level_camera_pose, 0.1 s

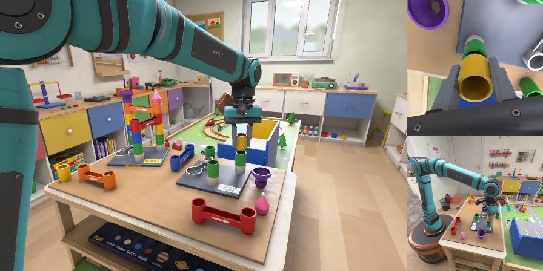R 120 264 674, 0 100 0, -100 0 -3, 35. Camera 1151, -1 33 94, 100 2 0
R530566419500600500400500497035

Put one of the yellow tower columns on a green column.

R530570419500600500400500497025
